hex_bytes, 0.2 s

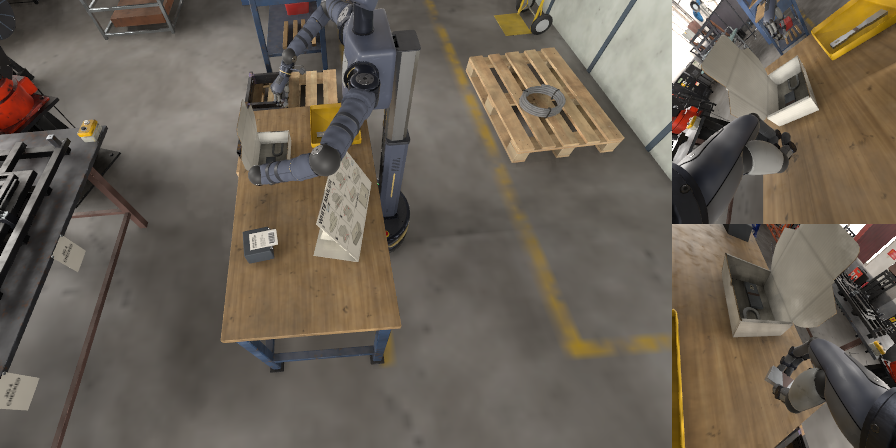R -335 1148 1460, 1 100 0, -67 0 -74, 17, tips 15 33 123, 22 65 125, 7 65 125, -10 42 56, -22 42 51. L -345 1114 884, 0 100 0, 29 0 -96, 0, tips 34 -65 101, 20 -42 63, 5 -41 64, -10 -37 59, -22 -38 54. Base. Camera 1280, -5 85 52, 100 6 0

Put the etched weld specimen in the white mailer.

7B298B7E77EF80C977F838008008008008008007FA7EC7F7800800800800800800800800800800800800FFF800800800800800800800800800800800800800800800800800800
